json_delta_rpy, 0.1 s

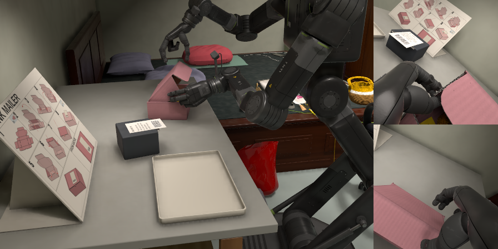R 460 -227 994, -4 18 -98, 100 2 -4, 68, tips 15 5 125, 24 88 125, 6 88 125, -10 40 66, -21 39 60. L 465 -73 893, 86 -38 -35, -41 -91 0, 0, tips 17 -41 125, 25 -56 127, 6 -55 125, -10 -43 56, -22 -42 51. Base. Camera 354 1215 1333, 5 -92 -40, -100 -4 -3

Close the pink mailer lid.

{"right": {"position": {"x": 1.5, "y": 6.3, "z": -0.3}, "rotation": {"roll": 0.3, "pitch": 2.4, "yaw": -1.3}, "grip": 0.70}, "left": {"position": {"x": 0.4, "y": 0.1, "z": -0.2}}}
